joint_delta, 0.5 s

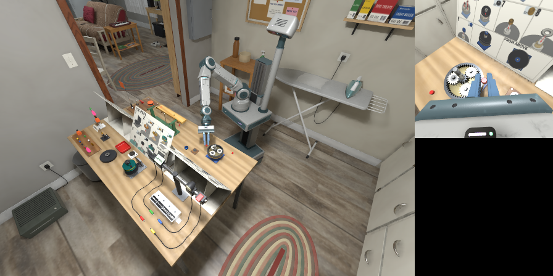R joints 32 48 60 116 17 -1 108, 586 250 931, 40 67 -63, 86 -52 0, 13. Torso joints 483. Base. Camera 1014 924 1811, -38 -58 -72, -84 55 -1

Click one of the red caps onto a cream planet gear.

R547474552640487371559487 B500500500
